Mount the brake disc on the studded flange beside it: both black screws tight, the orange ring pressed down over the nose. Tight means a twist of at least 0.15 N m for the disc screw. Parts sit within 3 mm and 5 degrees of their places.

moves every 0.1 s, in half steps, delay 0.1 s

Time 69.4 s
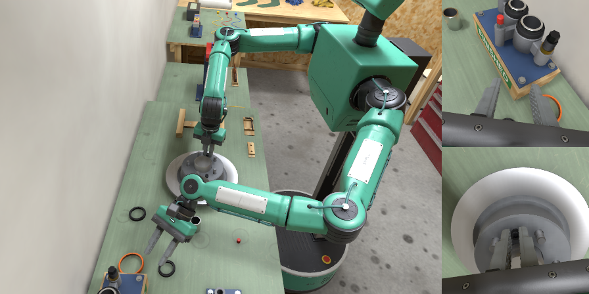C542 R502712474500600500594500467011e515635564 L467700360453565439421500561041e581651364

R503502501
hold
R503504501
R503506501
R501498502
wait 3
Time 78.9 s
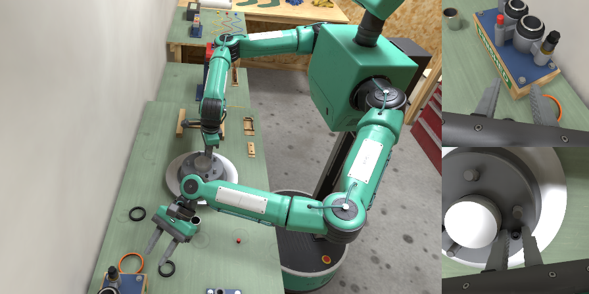C542 R502713473500600500454500589018e515642565 L467700360453565439421500561041e581651364

R501498502501378502500
R503498501501378502500
R503498501501378502500
R503498503500378500500
R503498503500378500500
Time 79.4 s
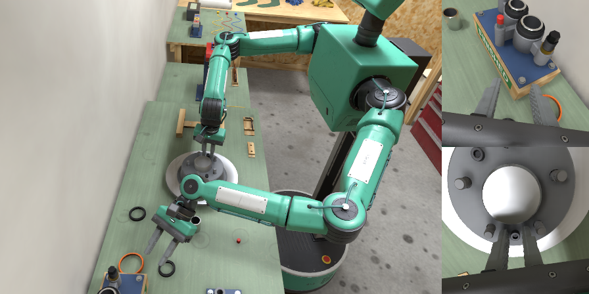C542 R502713473500600500400500498018e515640565 L467700360453565439421500561041e581651364

R501498502500378500500
R501498502501378502500
R503498501501378502500
R503496503500378500500
R503496503500378500500
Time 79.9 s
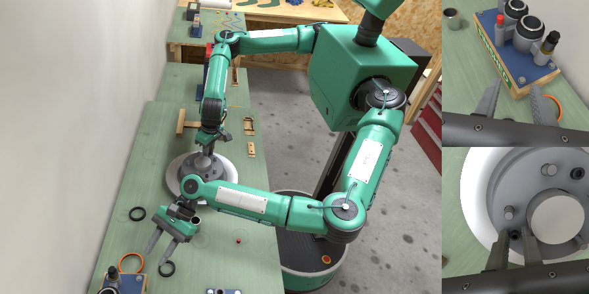C542 R502713473500600500458500409018e515638564 L467700360453565439421500561041e581651364

R501498504500378500500
R501500502501378502500
R501498502501380502500
R503498501500380500500
R503498501500378500500
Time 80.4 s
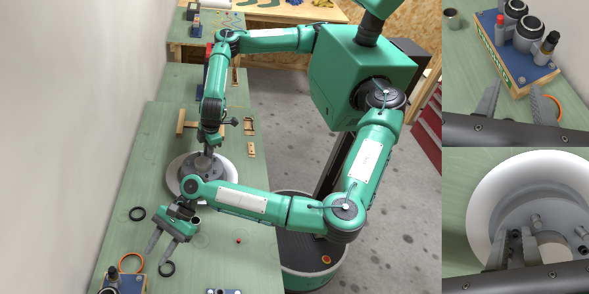C542 R502713473500600500563500422018e515637564 L467700360453565439421500561041e581651364

R503498503501386502500
R501498504501426502500
R501498504500472500500
hold
hold
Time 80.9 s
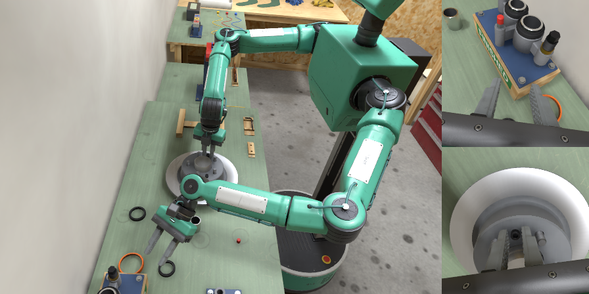C542 R502713474500600500594500467018e515636564 L467700360453565439421500561041e581651364

R503498501500550500482
R503498501500600500500e501500496
R503498501500622500500
R503498501500620500500
R503498501497622499500
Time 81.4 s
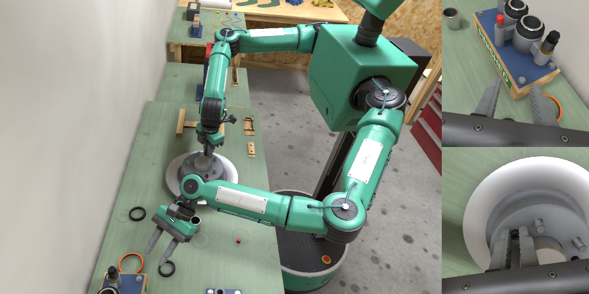C542 R502713473500600500542500409012e515636564 L467700360453565439421500561041e581651364

R503498501497622499500
R503498501499622498500
R503498501499620498500
R503498501498622501500
R503498501498622501500
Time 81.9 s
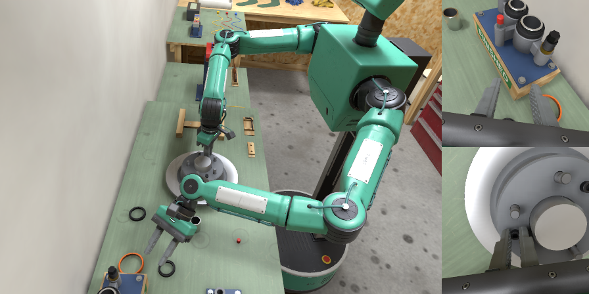C542 R502713474500600500437500422012e515638564 L467700360453565439421500561041e581651364

R503498501497624499500
R503498501497622499500
R503498501500622500500
R503498501500622500500
R503498501497624499500e501508496
